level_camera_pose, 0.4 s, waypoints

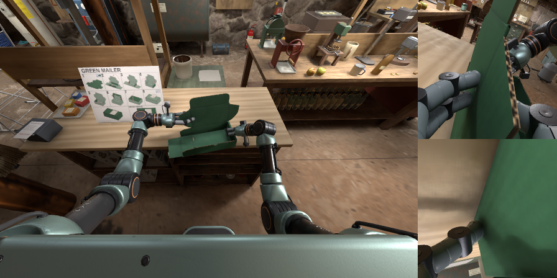R 118 594 505, -46 69 56, -87 -21 -45, 6, tips 0 -11 144, 12 11 146, -12 13 143. L -79 491 491, 99 11 13, 16 -31 -94, 0, tips 0 -3 141, 12 -14 144, -12 -21 145. Base. Head 0 53. Camera 1484, 0 80 60, 100 0 0
R530648376454569556413479455006t500500500i500500500m500500500 L480623373599511513516469406000t500500500i500500500m500500500 B500500500 E500500

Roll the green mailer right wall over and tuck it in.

R529649370461578548410478463000t500514493i500487494m500498499 L480627372598512513516466407000t500480486i500516493m500520493
